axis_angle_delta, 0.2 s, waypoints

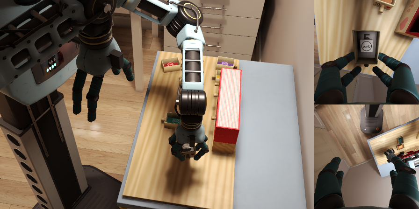R 336 -94 1312, 0 0 -100, 0 100 0, 112, tips 19 -66 131, 19 66 131, -19 66 131, -19 -66 131. L 441 118 912, 2 -3 -100, 80 60 0, 45, tips 18 30 131, 19 -31 131, -19 -20 129, -19 22 129. Base. Camera 718 -492 1873, -36 56 -74, 85 53 -1

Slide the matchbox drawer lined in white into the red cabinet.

right position: 0.0 0.0 0.0
left position: -1.7 2.1 0.7; rotation: 0.02 0.01 -1.00 26.5; gripper: 3.0; thumb: 0.0 -0.6 -0.1; index: 0.0 1.0 -0.1; middle: 0.0 0.0 0.0; ring: 0.0 0.0 0.0
base: 0.0 0.0 0.0
